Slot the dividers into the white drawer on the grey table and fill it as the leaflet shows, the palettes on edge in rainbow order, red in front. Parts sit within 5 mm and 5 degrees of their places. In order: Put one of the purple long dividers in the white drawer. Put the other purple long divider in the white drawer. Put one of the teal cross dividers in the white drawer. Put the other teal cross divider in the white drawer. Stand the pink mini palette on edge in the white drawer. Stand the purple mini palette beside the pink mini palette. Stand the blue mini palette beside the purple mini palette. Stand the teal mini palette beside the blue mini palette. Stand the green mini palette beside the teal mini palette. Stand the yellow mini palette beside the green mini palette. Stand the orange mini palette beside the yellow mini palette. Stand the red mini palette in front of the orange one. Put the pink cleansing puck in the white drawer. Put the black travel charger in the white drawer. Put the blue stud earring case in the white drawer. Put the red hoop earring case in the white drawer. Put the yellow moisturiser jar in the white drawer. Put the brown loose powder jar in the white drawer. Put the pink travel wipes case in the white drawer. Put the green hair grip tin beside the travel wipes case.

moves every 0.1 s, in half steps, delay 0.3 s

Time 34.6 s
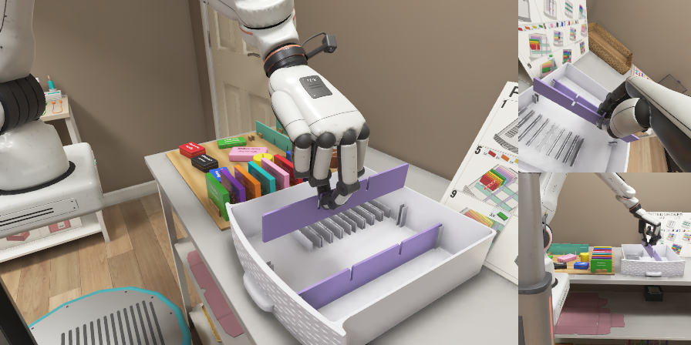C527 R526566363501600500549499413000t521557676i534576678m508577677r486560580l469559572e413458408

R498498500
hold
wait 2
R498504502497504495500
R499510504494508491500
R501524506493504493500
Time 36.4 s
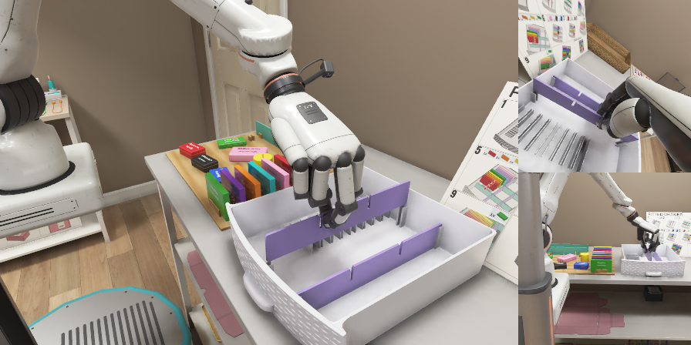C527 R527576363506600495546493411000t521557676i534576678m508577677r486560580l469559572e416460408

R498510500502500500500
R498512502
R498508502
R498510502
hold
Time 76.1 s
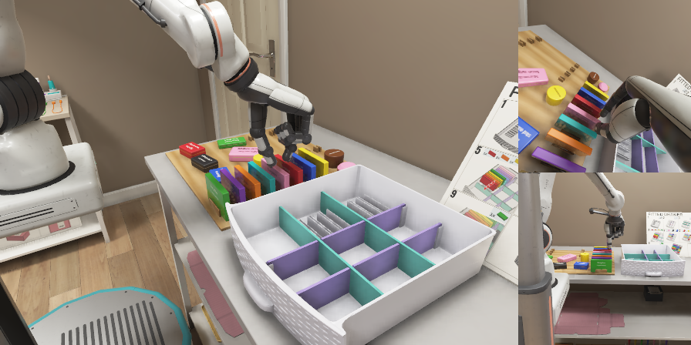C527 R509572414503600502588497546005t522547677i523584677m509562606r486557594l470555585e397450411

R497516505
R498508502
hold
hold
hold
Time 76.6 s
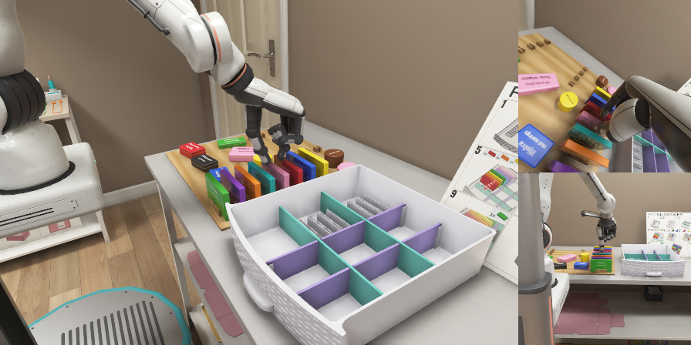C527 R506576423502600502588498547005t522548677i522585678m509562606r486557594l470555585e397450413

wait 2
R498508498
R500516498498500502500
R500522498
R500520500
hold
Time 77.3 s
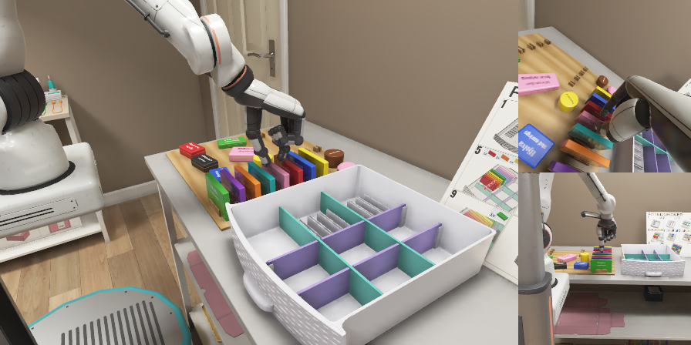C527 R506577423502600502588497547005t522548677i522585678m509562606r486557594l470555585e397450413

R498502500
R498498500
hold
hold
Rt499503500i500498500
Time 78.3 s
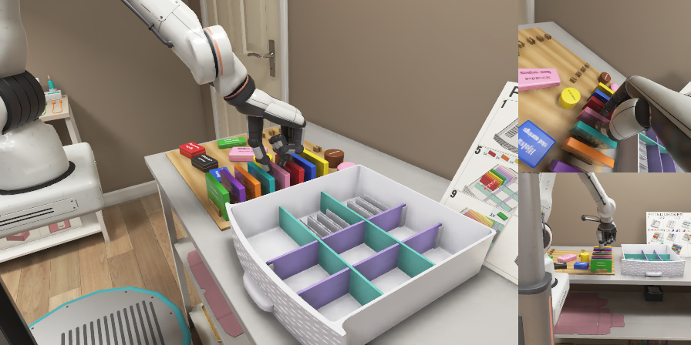C527 R507582423501600501588499547001t521551677i522584678m509562606r486557594l470555585e400451412

R498498500t501513496i502488496l501501496
R498488500m500500495r500500496l501501496
R498472500t501513496m500500495r500500496l501501496
R498448500r500500496
R498428500m500500496r500501496l500501497
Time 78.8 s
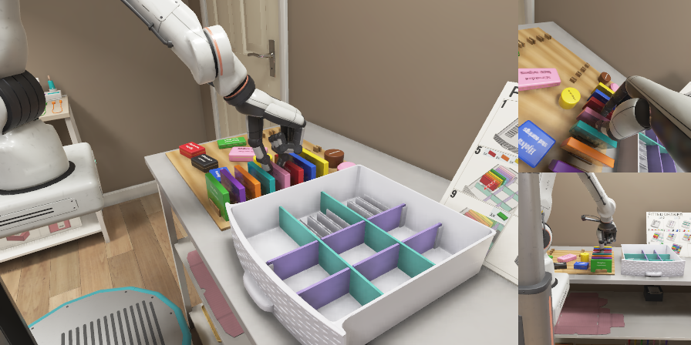C527 R506581423501600501588499547000t521552677i523582678m509561601r486557590l470556581e400451412

R503410496m500500496r500501496l500501497
R512406492500500498500
R533416480501500496500m500500496r499501496l500501497
R556438467501500494500
R576466457504500493500m500501496r499501497l500501498
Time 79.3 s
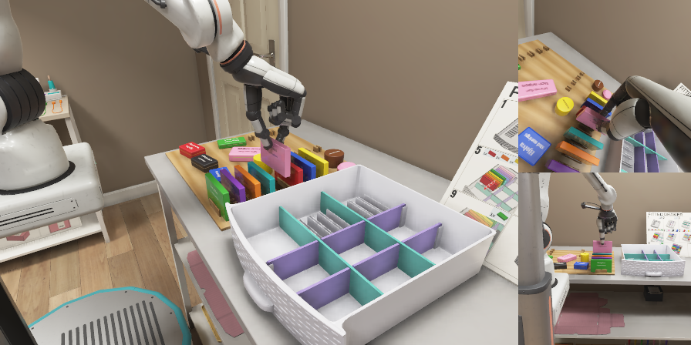C527 R507563422502600501588498547000t521552677i523582678m509562595r486558584l470558576e391449413

R583490454504500491500r500502498
R587502453502500488500
R587504453503500486500
R588504451503500486500
R585506452503502486500
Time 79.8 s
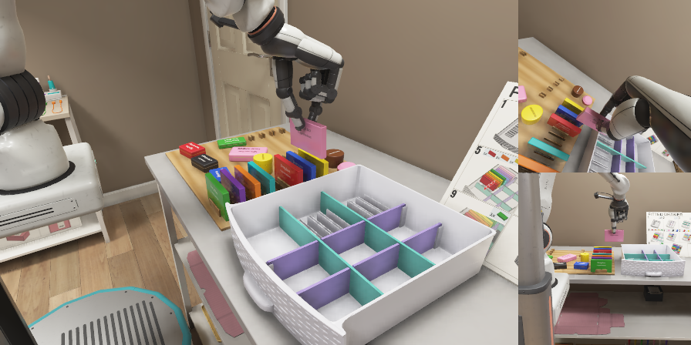C527 R525552412508600503588491547000t521552677i523582678m509563590r486559580l469559573e398451411

R581516455501502486500
R574532460501500486500
R546554475
R519564490499502494500
R504552499499502494500
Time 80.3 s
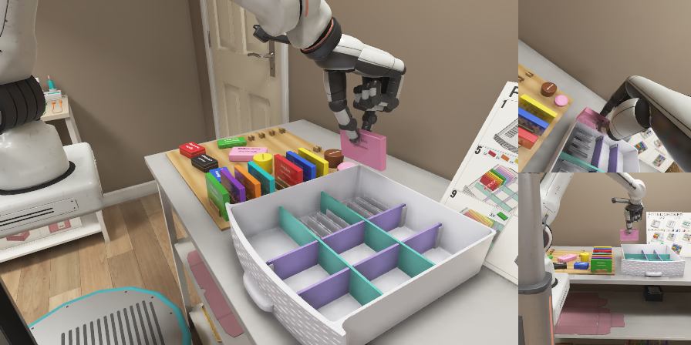C527 R549556399518598505586482547000t521552677i523582678m509563590r486560580l469559573e417461403

R498532502
R496512501
hold
R498498502
hold
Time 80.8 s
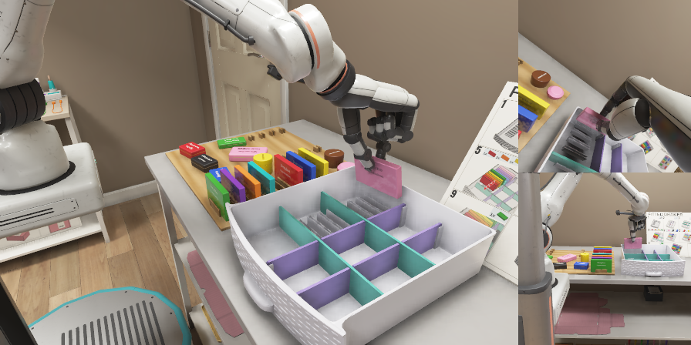C527 R554569397522598505586478547000t521552677i523582678m509563590r486560580l469559573e425467400

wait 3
R498510502
R497524504502502500500
R497530505
R497524504500500500500
R498516500
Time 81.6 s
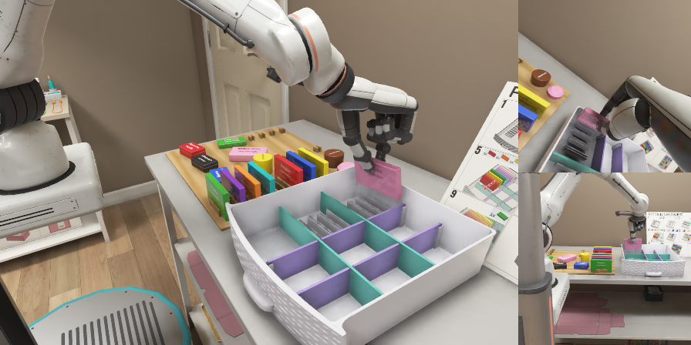C527 R554570397522597505586478547000t521552677i523582678m509563590r486560580l469559573e425468400

R498510500t503512496m500501499r499502499
R498504500
R496502499
R492502498
R489502496
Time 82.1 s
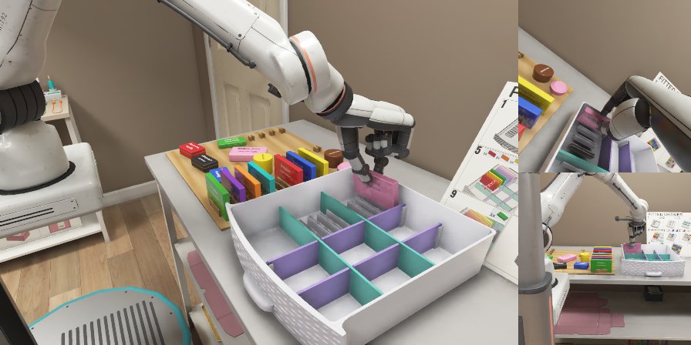C527 R554577398521598506586478546000t521552676i523582678m509563589r486560579l469559573e428470399

R491502496502500498500
R496504497504500499500
R500506498504500501500
R502504498505500503500
R502502498
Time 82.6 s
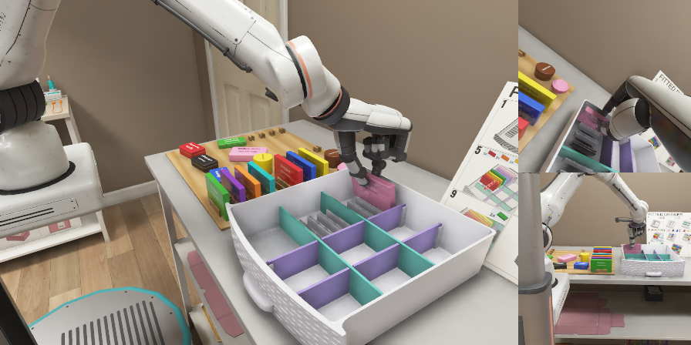C527 R553578397522597506586478546000t522552676i523582678m510564589r485561579l469559572e427470399

R502502498504500501500
hold
hold
hold
R498498502
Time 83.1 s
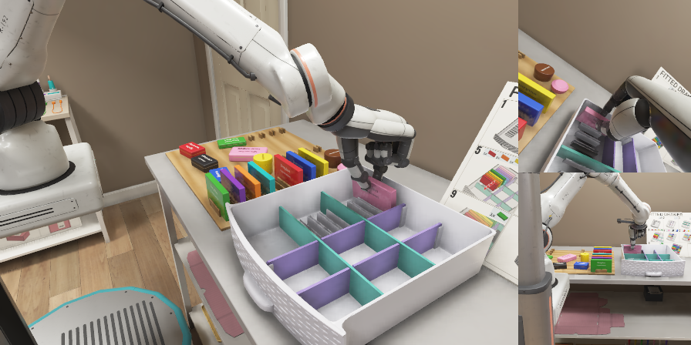C527 R554580396520597510586477545000t522552676i523581678m510564589r485561579l469559572e430472397

R496498499
hold
hold
R498496502
hold
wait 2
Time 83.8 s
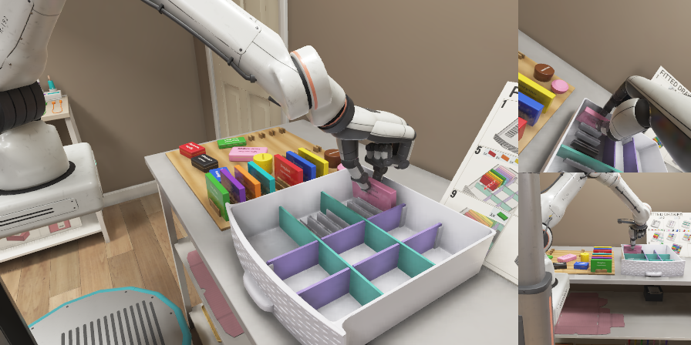C527 R554580396520597511586477545000t522552676i523582678m510564589r485561579l469559572e430472397

R496498499t501507498i501495498
R494498499t500499500i500499500l500500501
R494496499i500501500l500500501
R496492499t500498500i500501500l501500500
R496488499t500498500i499502500l501500500
R496482499t500497500i499502500
R496476501i499503500
R493470503t500497500i500502500m500500503r500499502l500499502
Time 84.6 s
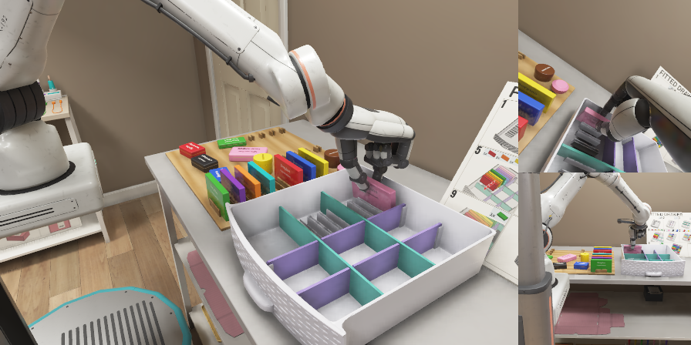C527 R553580396520597511586477545003t522550677i523584678m510564589r485561579l468559573e429472397

R473464505500500502500m500498507r500497505l501498505
R447462509497500504500m500496508r500497509l501499504
R419472516496500507500m499500507r500499505l502497505
R404488519496498509500m499500505r500500503l501497505
R396496521496498509500r500500503l501498504
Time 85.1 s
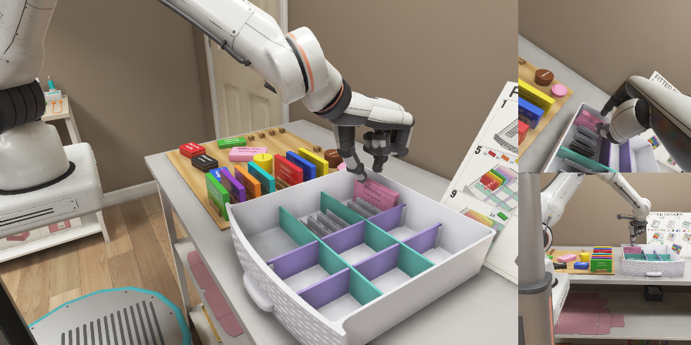C527 R551573396520597511586477545008t521546677i522587678m510563592r486560582l469558575e425468398

R394496521496498509500m500500503
R396496521496498511500m500500503r500500503l501500502
R396496521496498511500i499500500m500500503r500500503l501500502
R393496523496498511500m500500503
R396496521498498512500m500500503r500499502l500501501
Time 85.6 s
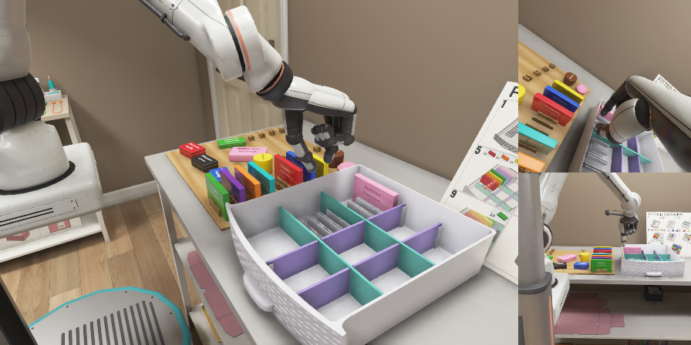C527 R526569401514599507587484546008t521546677i522587678m509561600r486558589l470555582e407455404

R396498521496498511500l500501501
R398502520496498511500r500499501
R415516517498498512500i501500500m499501501
R436530513498500510500
R466534507
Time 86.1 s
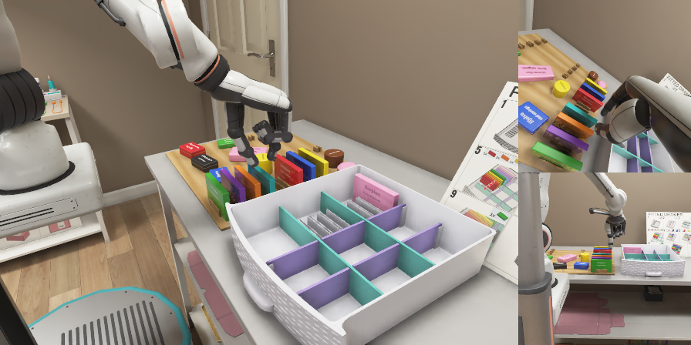C527 R497568406507600503588492547008t521546677i522588678m509561605r486557593l470555584e385447411

R489528504
R498516500
R500504500
hold
hold
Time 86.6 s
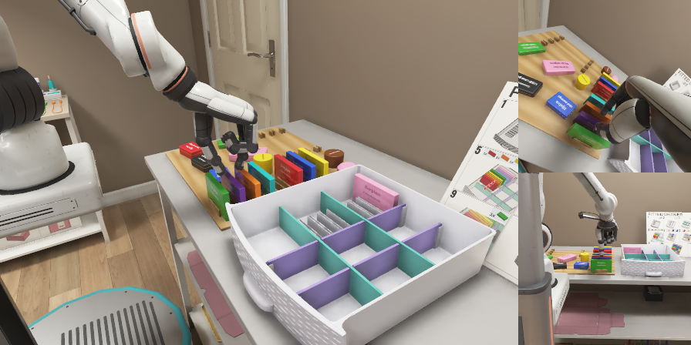C527 R483575409502600501588498547008t521546677i523588678m508562606r486557593l470555585e378446413

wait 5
R500500500
hold
hold
hold
R500506500500498500500t500502500i500498500
R500514498t500506499i500494499m500500498r500500499l501500498
R500522498t500502500i500498500m500500499r500500501l501500500
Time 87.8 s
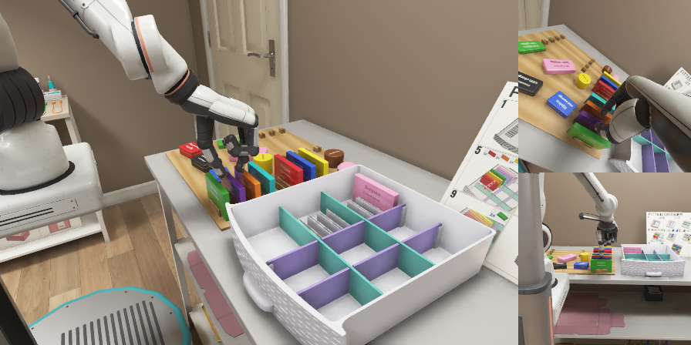C527 R483576409501600501588498547008t521546677i523588678m508562606r486557593l470555585e379446413

R500524500m500499500r500500501
R500522502m500500501r500500501l500500501
R500516502t500499500i499501500
Rt500499500i499501500
R498502500
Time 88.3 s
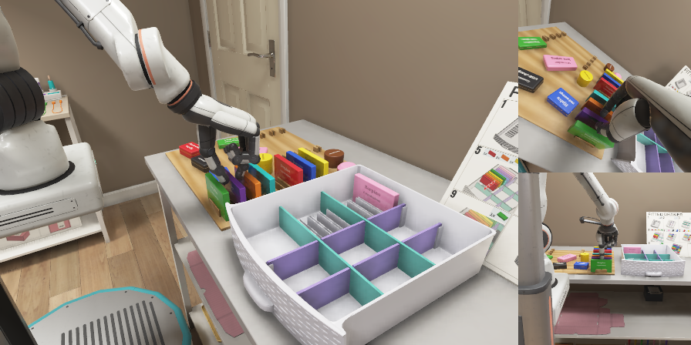C527 R483581409501600501588498548003t521548676i523584678m508562605r486557594l470555585e383447412

Ri499502500
R500500500
Rt500502500i500499500
Rt500505500i500497501
hold
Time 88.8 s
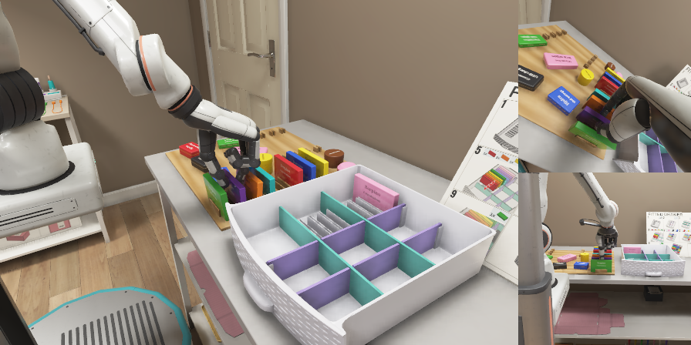C527 R483582409501600501588498548004t521548676i522584678m508562605r486557594l470555585e385447411

Rt500499500i501495500
Rt500503499i501495498m500500499r500500499l500500499
Rt501509497i502492496m501500496r500500496l501501497
R498498500t501515496i501490496m501500495l501501496
R498488500m500500495r500500496l501501496
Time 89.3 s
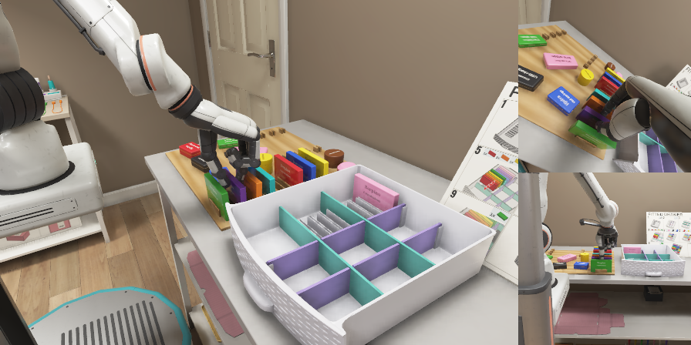C527 R483582409501600501588498548002t521549677i523581679m508562605r486557594l470555585e385447411

R500472500t501512497m500500495r500500496l501501496
R500448500m500500496r500500496
R500424500i502488496m500500496r500501496l500501497
R505408497m500500496r500501496l500501497
R515404495
